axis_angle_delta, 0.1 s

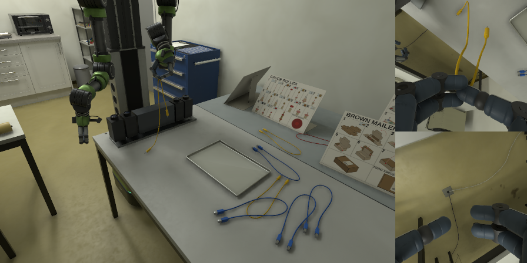R 369 -479 833, 30 -23 -92, 91 -21 35, 21, tips 0 -20 129, 12 19 130, -12 18 130. L 484 -102 1116, 24 -46 -86, 79 60 -10, 0, tips 0 4 129, 12 -1 130, -12 -3 131. Base. Camera 1436 -662 1479, -65 56 -51, 64 77 3

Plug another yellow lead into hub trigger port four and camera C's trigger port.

right position: 0.0 0.0 0.0; gripper: 2.1; thumb: 0.0 0.0 0.0; index: 0.0 0.0 0.0; middle: 0.0 0.0 0.0
left position: 0.2 5.7 -2.6; rotation: 0.61 0.01 0.80 7.5; gripper: 0.0; thumb: 0.0 -0.9 -0.7; index: 0.0 0.7 -0.4; middle: 0.0 0.8 -0.5
base: 0.0 0.0 0.0
